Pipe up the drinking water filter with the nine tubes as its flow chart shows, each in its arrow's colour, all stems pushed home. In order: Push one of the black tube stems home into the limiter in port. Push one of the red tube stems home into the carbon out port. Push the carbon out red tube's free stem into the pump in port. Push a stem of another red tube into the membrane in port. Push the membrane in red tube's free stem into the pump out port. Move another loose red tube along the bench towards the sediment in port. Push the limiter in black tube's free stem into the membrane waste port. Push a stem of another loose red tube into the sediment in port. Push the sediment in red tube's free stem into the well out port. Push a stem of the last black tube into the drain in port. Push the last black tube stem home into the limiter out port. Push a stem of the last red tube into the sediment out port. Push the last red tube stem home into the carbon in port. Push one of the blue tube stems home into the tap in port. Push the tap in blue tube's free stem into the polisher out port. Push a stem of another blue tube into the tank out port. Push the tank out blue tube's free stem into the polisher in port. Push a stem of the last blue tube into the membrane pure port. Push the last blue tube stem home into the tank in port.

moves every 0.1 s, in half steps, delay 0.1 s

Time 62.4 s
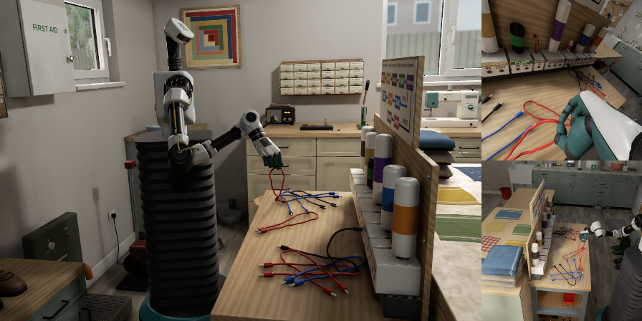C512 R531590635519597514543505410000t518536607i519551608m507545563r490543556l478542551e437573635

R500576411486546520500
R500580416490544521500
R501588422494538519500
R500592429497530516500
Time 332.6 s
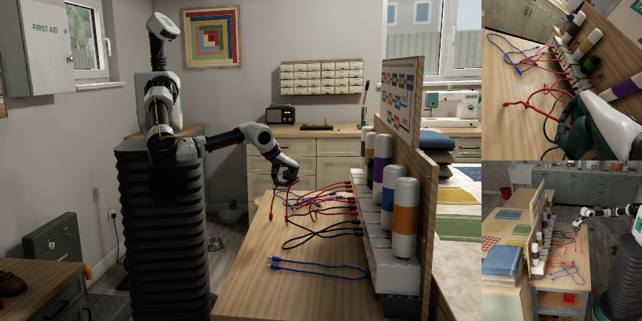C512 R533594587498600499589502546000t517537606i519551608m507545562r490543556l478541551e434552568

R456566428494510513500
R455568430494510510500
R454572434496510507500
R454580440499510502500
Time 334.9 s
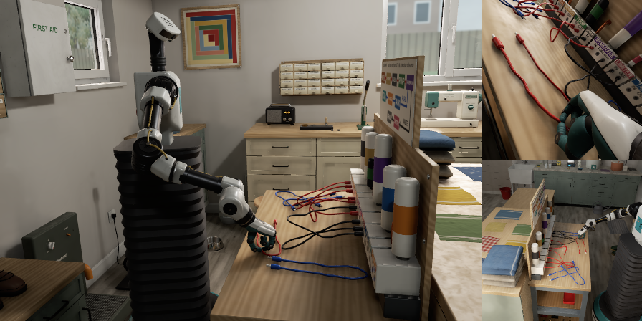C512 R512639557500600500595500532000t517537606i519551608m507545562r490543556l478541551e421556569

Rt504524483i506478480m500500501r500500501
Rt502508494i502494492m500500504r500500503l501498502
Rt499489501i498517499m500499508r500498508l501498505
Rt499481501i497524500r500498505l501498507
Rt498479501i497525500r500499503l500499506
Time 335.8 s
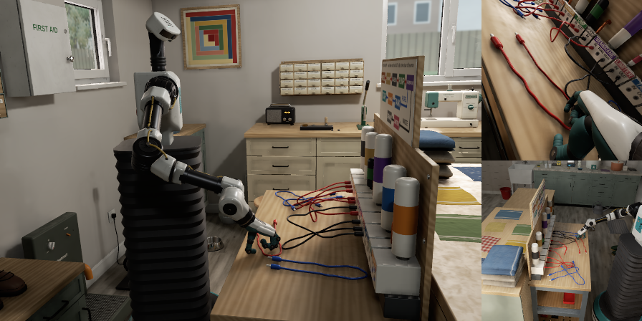C512 R512639557500600500595500532028t516517607i516577607m507544574r490541564l479539559e421556569

Ri500499500
hold
R497496503
R496496502
hold
R497496500
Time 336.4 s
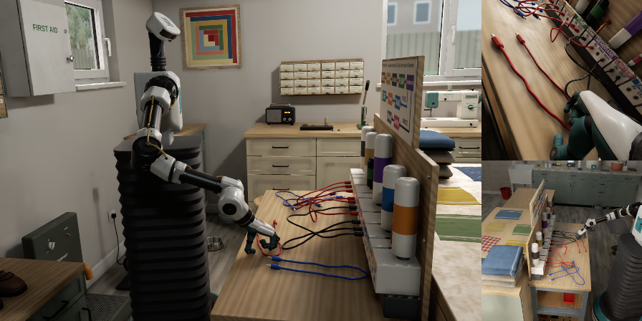C512 R512639557500600500595500532028t516517607i516576607m507544574r490541566l479539559e420555569

R496498502
R496490502
R498476506
R501458508
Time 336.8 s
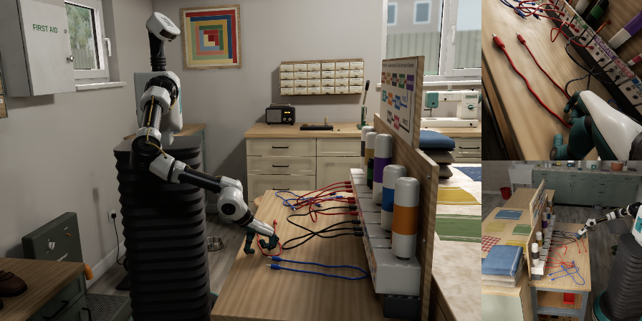C512 R511638557500600500595500532028t516517607i516576607m507544574r490541566l479539559e420554568

R503444515
R504440520
R504444520
R503460515
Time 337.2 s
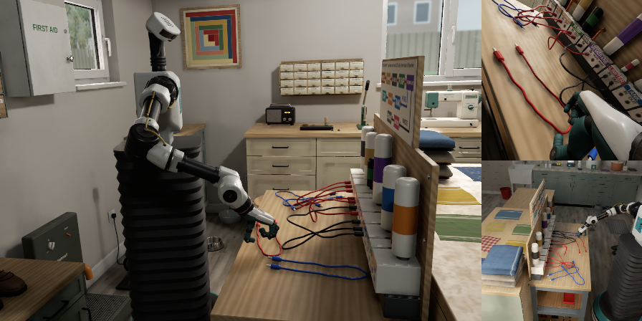C512 R511629559500600500595500532028t516517607i516576607m507544574r490541566l479539559e419544563

R502476510
hold
hold
R499498504
hold
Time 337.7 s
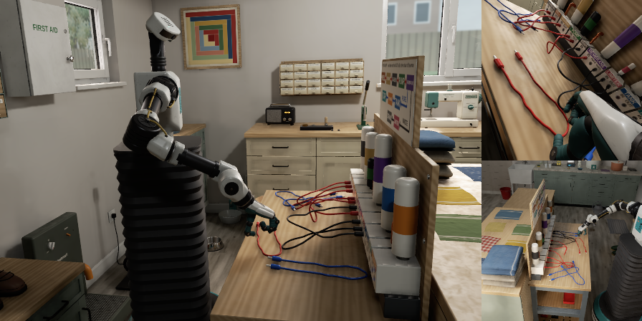C512 R512625560500600500595500532028t516517607i516576607m507544574r490541566l479539559e421536560

hold
hold
hold
R497496510497490500500t502511500i501489501
R493496520494478498500t501507499i501493499m500500499r500500499
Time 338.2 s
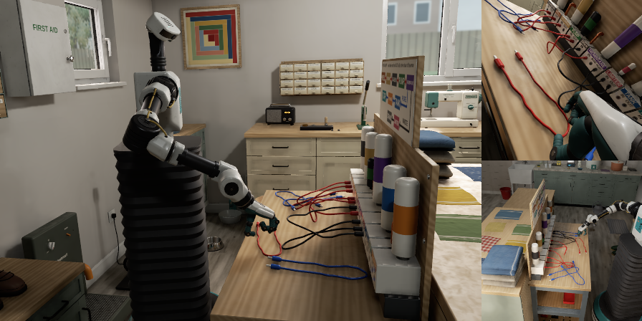C512 R512625561500600500595500532027t516517607i516576607m507544574r490541566l479539559e420536560

R486494532491462495500t500502500i500497500m499500500r500500501
R481494541490452494500t500504500i500497499
R478494547488444492500t500509497i502486495m500500498r500500499l500501498
R478494550489440491500t501500500i500496500m501500500r499500500l500501500
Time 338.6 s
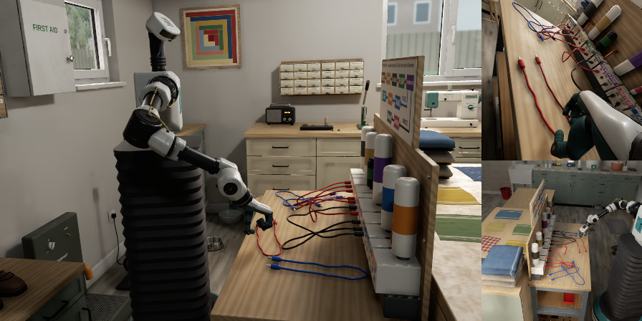C512 R509625566504600495583500555015t517526607i517567607m506544574r490541566l479539559e422532558

R476494553491438489500t501500500i500500501m500500501l500500501
R476494553491436489500t501509497i501494498m500500499r500500499l501500500
R476496553492436488500t500502500i500502501m500500501r500500501l501500501
R477496551493436486500m500500501
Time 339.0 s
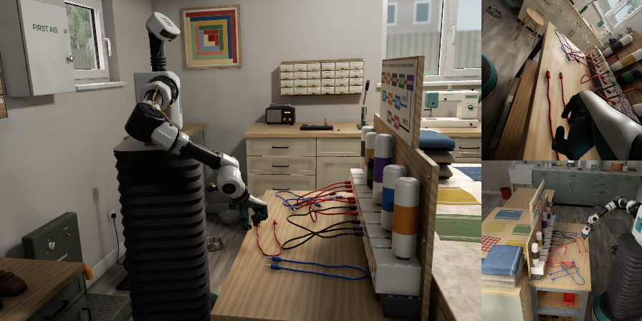C512 R505625575514599491555499584004t518533604i519559605m506544573r490541565l479539559e424527557

R477494551495436485500t500495502r500500501
R477494551496436486500
R474494552497436485500
R474496552499436486500
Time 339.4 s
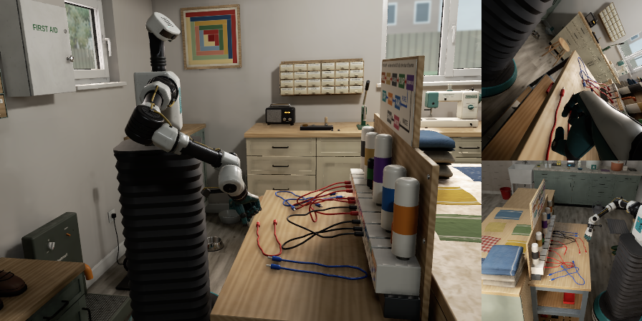C512 R501624585526596497516499599011t518529606i518565608m506544575r490541567l479539560e424529558

R474494552500436484500
R477496551503438484500
R477496549505438485500
R476496550506436487500
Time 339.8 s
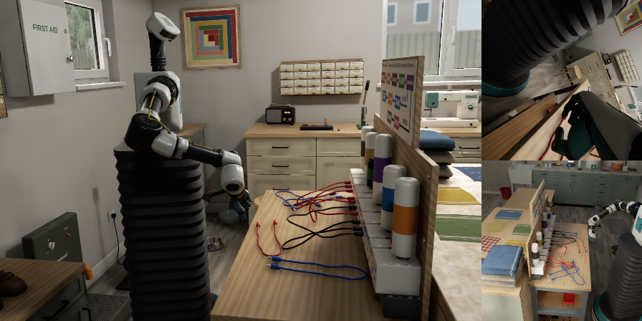C512 R497624595535593510475499597011t518528606i518565608m506544575r490541567l479539560e422535560

R476496550508436488500
R477496549508438488500
R480496546508444491500
R482496540509450492500
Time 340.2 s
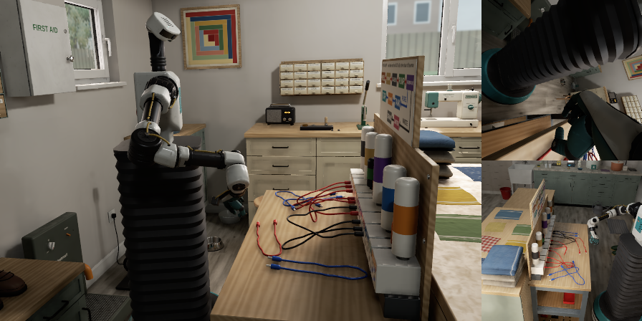C512 R492623605535589529438499578011t518528606i518565608m506544575r490541567l479539560e420548565

R484496534508460494500
R486498525505468497500
R491498516501482498500
R498498509501492498500
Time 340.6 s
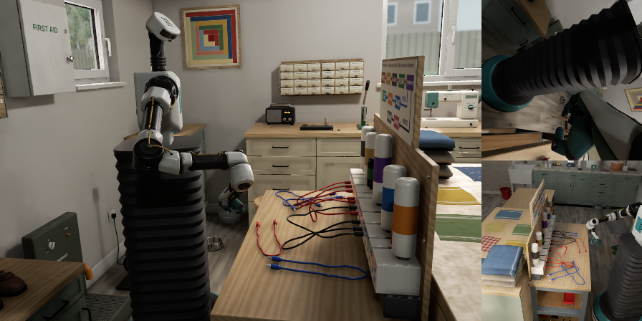C512 R489623611529586542420498560011t518528606i518565608m506544575r490541567l479539560e421557570

hold
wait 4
R500498500
hold
hold
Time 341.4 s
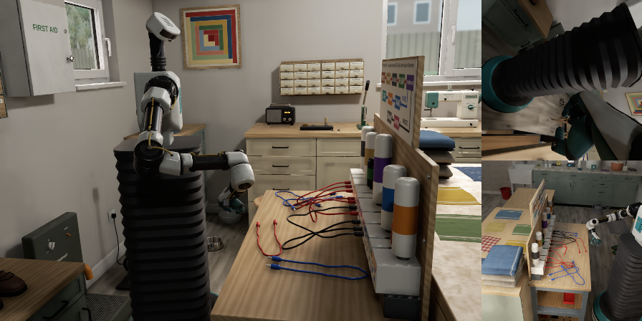C512 R489623611529586543419499559011t518528606i518565608m506544575r490541567l479539560e421559571

R500498503
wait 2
B500498505
B501490518
B502479536
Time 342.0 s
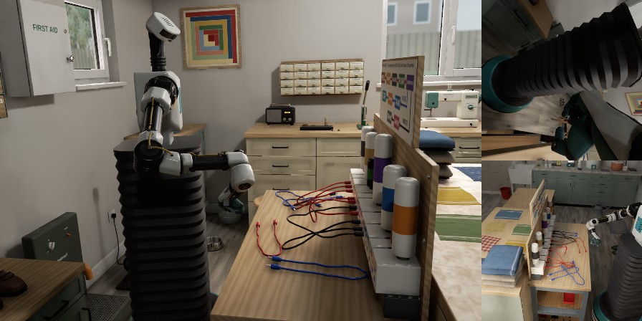C512 R489623612529586543419499558011t518528606i518565608m506544575r490541567l479539560e422559571

B504470552
B505465562
B505464563
B504468555
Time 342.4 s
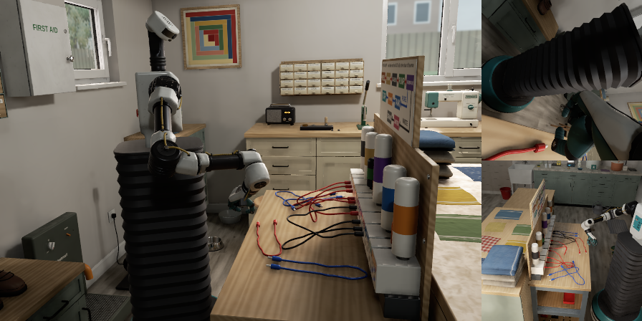C512 R500623611523586546412499547011t518528606i518565608m506544575r490541567l479539560e439558563

B503476542
B502487524
B500494513
R495496506 B498490518
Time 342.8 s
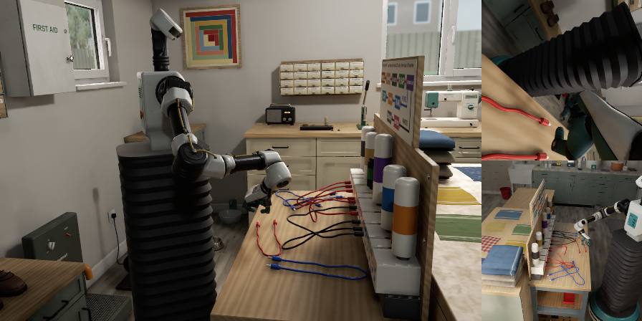C512 R512623612517586549407498536011t518528606i518565608m506544575r490541567l479539560e456559556

B496481534
B496471549
B496465558
B496463560
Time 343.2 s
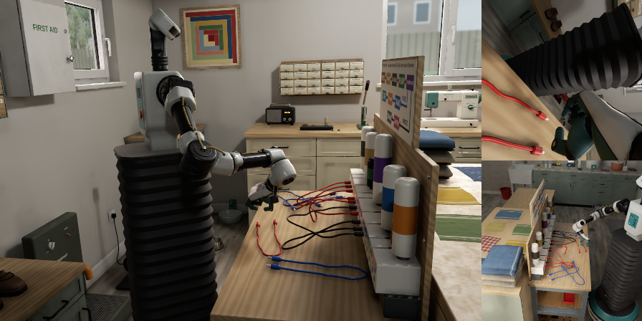C512 R515623614513586550404499528011t518528606i518565608m506544575r490541567l479539560e466559553

B496467555
B496476542
B498486526
hold
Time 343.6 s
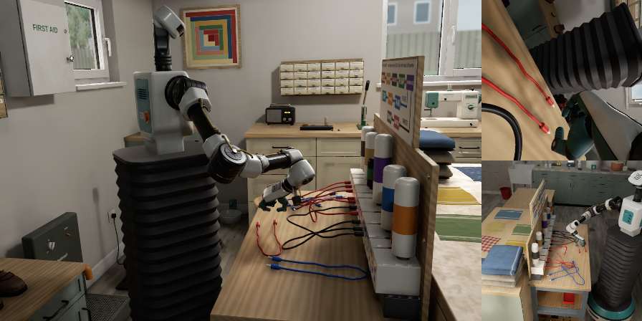C512 R527624614505585552401498513011t518528606i518565608m506544575r490541567l479539560e486559548

hold
hold
hold
hold
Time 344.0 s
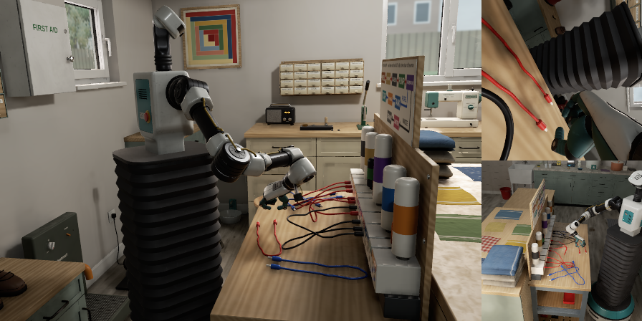C512 R526623617505586551401499511011t518528606i518565608m506544575r490541567l479539560e488559548

hold
hold
hold
hold
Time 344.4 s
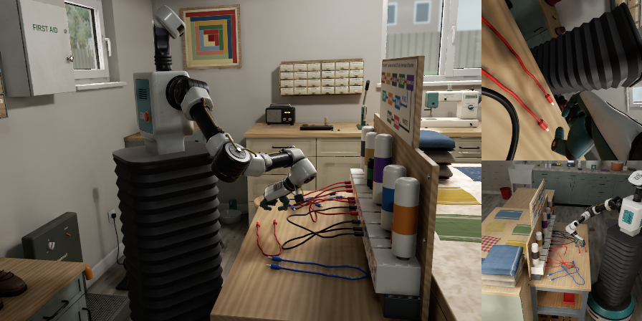C512 R527623616504586552401498511011t518528606i518565608m506544575r490541567l479539560e488559548

R498506506
R496512507499498502500
R496512507
hold
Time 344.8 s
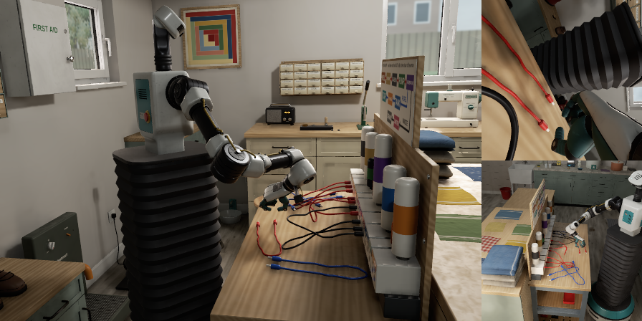C512 R526625616504586551401498511011t518528606i518565608m506544575r490541567l479539560e487561549

hold
hold
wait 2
R501518498504500498500
R502538494510500498500
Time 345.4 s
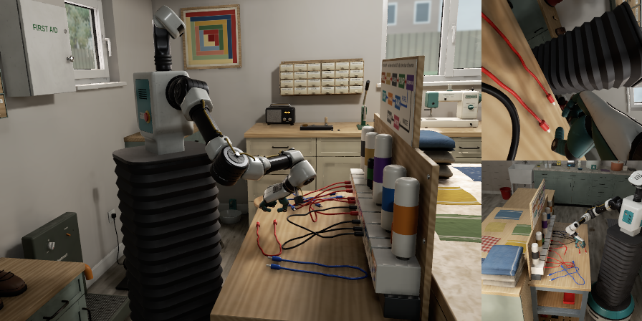C512 R526625617503586551401498510011t518528606i518565608m506544575r490541567l479539560e487562550

R502554494513498498500
R501554496510498498500
R501548498
R500538500503500500500
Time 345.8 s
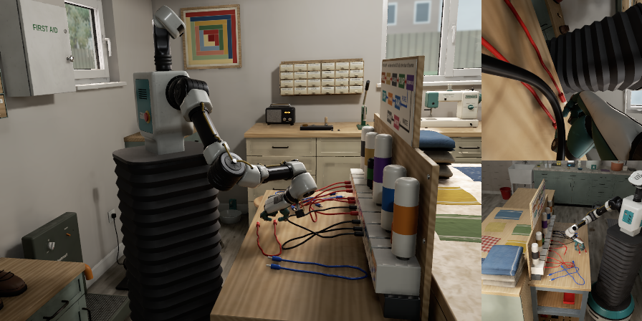C512 R527635616504582557400499509011t518528606i518565608m506544575r490541567l479539560e484567554

R499520502
hold
hold
Rt500504501i500496501
hold
